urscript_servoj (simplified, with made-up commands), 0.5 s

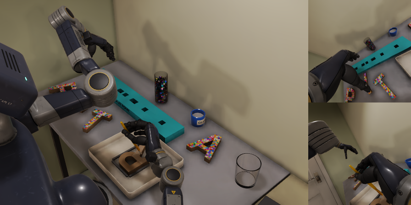R joints 50 44 -89 101 -38 27 148, 417 73 184, -28 95 -12, 82 31 49, 4, tips 16 35 125, 21 55 126, 4 53 124, -12 50 122, -28 50 109. L joints -17 102 65 86 -65 -101 -63, 526 363 270, 0 0 -100, -100 0 0, 96, tips 15 12 123, 21 -106 124, 4 -106 125, -13 -107 122, -28 -104 102. Torso joints 461. Base. Camera -89 -632 926, 53 60 -59, 73 -68 -2
right: servoj([0.8790, 0.7606, -1.5581, 1.7633, -0.6546, 0.4770, 2.5860])
right: rq_move(245)
right: set_thumb([0.016, 0.035, 0.125])
right: set_index([0.021, 0.055, 0.126])
right: set_middle([0.004, 0.053, 0.124])
right: set_ring([-0.012, 0.050, 0.122])
right: set_little([-0.028, 0.050, 0.109])
left: servoj([-0.2884, 1.7764, 1.1356, 1.5090, -1.1336, -1.7701, -1.1040])
left: rq_move(0)
left: set_thumb([0.015, 0.012, 0.123])
left: set_index([0.021, -0.106, 0.124])
left: set_middle([0.004, -0.106, 0.125])
left: set_ring([-0.013, -0.107, 0.122])
left: set_little([-0.028, -0.104, 0.102])
set_torso([0.461])
set_base([0.000, 0.000, 0.0000])

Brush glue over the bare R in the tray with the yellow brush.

right: servoj([0.8444, 0.6194, -1.7384, 1.9643, -0.8068, -0.1713, 2.4790])
right: rq_move(255)
right: set_thumb([0.016, 0.052, 0.119])
right: set_index([0.020, 0.045, 0.123])
right: set_middle([0.004, 0.050, 0.123])
right: set_ring([-0.012, 0.047, 0.120])
